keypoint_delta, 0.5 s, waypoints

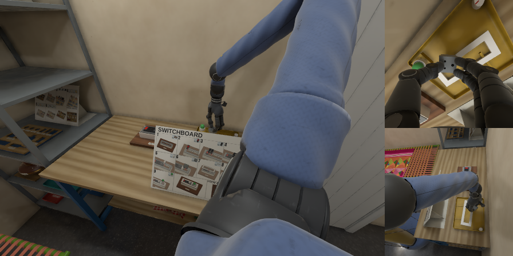R 135 551 764, 0 100 0, 50 0 -87, 21, tips 0 -22 177, 15 22 178, -15 22 178. Head -58 36. Camera 648, 0 59 81, 100 0 0

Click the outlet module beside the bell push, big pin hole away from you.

R417487496494500466504501530t500516494i500488495m500488496 E501500
